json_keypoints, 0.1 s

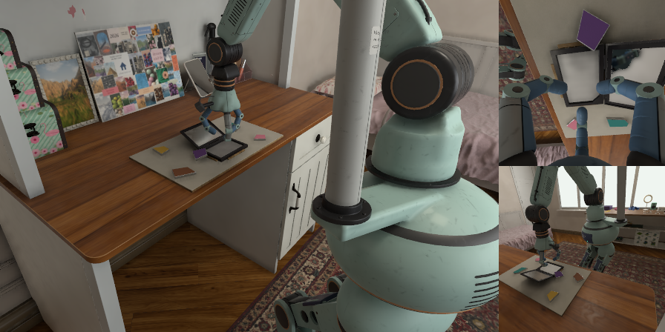R 447 181 58, 1 0 -100, 99 -17 1, 47, tips 0 -32 132, 27 16 133, -27 16 132. Base. Camera -410 535 515, 76 -40 -52, -44 -90 5
{"arm": {"points": [446.8, 182.0, 178.4, 414.4, 187.1, 58.1, 480.5, 175.9, 58.6], "thumb": [0.0, -31.6, 132.5], "index": [27.5, 15.8, 132.8], "middle": [-26.9, 15.9, 132.5]}, "base": [0.0, 0.0, 0.000]}

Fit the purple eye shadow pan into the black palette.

{"arm": {"points": [445.2, 188.9, 177.3, 415.1, 191.5, 57.0, 477.5, 183.2, 57.7], "thumb": [0.0, -30.6, 132.5], "index": [24.5, 13.8, 131.8], "middle": [-23.9, 13.9, 131.5]}}
